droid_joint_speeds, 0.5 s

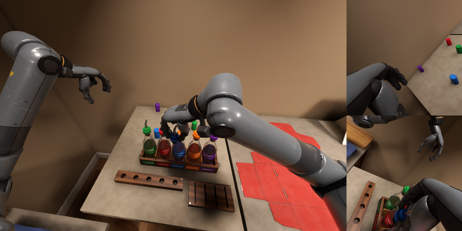R joints 51 41 -40 135 67 -81 19, 424 48 255, 3 5 -100, 36 93 6, 25, tips 16 23 124, 25 64 125, 6 66 125, -14 43 57. L joints 22 59 13 120 66 -95 15, 540 357 319, 6 -1 -100, -97 25 -7, 64, tips 16 -6 123, 27 -87 125, 6 -87 125, -13 -40 66. Torso joints 687. Base. Head 8 41. Camera 133 11 600, 75 10 -66, 13 -99 0

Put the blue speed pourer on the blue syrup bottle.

[0.04, 0.00, 0.05, -0.29, 0.10, 0.06, -0.27, 0.89, 0.000, 0.000, 0.001, 0.000, 0.000, 0.000, 0.000, 0.000, 0.000, 0.000, 0.000, 0.000, 0.00, 0.00, 0.00, 0.01, 0.00, 0.00, 0.00, 0.33, 0.000, 0.000, 0.000, 0.000, 0.000, 0.000, 0.000, 0.000, 0.000, 0.000, 0.000, 0.000, 0.000, 0.000, 0.000, 0.000, 0.00, 0.00]
